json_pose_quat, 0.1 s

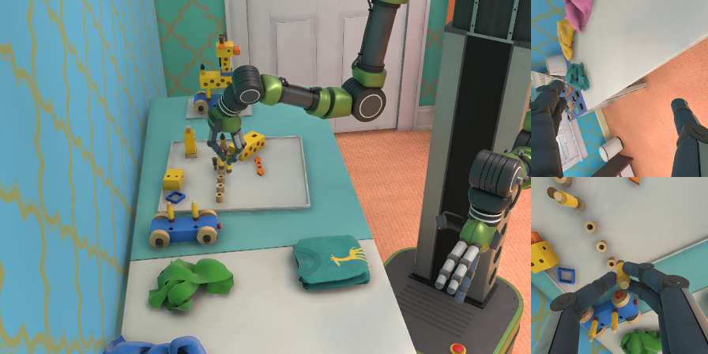R 435 -489 139, 1 0 -100, -29 96 0, 4, tips 0 -10 144, 12 12 146, -12 11 146. L 600 221 178, 75 0 -66, -66 0 -75, 126, tips 0 75 145, 12 -74 147, -12 -74 147. Base. Camera 1478 479 1029, -65 -52 -56, -61 79 -4
{"right": {"position": [0.435, -0.489, 0.139], "rotation": [0.003, -0.147, 0.989, -0.001], "gripper": 0.004, "thumb": [0.000, -0.010, 0.144], "index": [0.012, 0.012, 0.146], "middle": [-0.012, 0.011, 0.146]}, "left": {"position": [0.600, 0.221, 0.178], "rotation": [0.290, -0.645, 0.645, -0.290], "gripper": 0.126, "thumb": [0.000, 0.075, 0.145], "index": [0.012, -0.074, 0.147], "middle": [-0.012, -0.074, 0.147]}, "base": [0.000, 0.000, 0.000]}

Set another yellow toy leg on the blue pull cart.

{"right": {"position": [0.477, -0.455, 0.147], "rotation": [0.003, -0.147, 0.989, 0.002], "gripper": 0.000, "thumb": [0.000, 0.000, 0.140], "index": [0.012, 0.003, 0.142], "middle": [-0.012, 0.003, 0.143]}}
